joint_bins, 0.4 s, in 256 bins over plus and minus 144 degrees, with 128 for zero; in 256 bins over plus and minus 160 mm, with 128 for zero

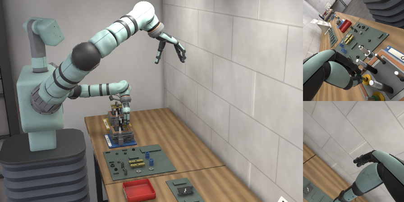R joints 130 79 -96 89 -106 95 -172, 484 -283 1465, 0 0 -100, 100 0 0, 81, tips 13 -10 103, 18 89 104, 3 90 105. L joints 21 55 -16 84 126 -102 -47, 409 345 992, 0 -1 -100, -2 100 -1, 3, tips 12 -30 104, 20 -46 106, 6 -46 105. Torso joints 405. Base. Camera 85 -1639 1756, 22 93 -30, 97 -24 -3

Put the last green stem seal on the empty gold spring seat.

128 128 128 128 128 128 128 255 128 128 128 128 128 128 128 128 128 128 127 128 127 126 129 126 0 128 128 128 128 128 128 128 128 128 128 128 128 128
